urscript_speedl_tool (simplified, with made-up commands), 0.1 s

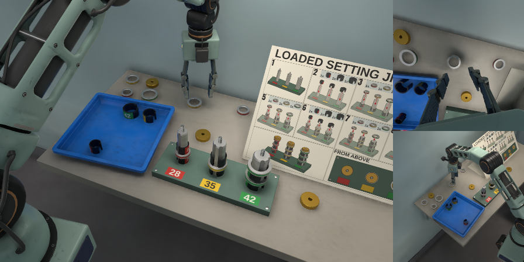R 21 579 770, 0 100 -1, 99 0 12, 60. Base. Camera 653, 2 70 72, 100 -2 0

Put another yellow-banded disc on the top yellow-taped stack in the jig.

speedl(in_tool([0.072, -0.024, 0.064, 0.00, 0.00, 0.00]), a=5)
rq_move(145)
set_base([0.000, 0.000, 0.00])
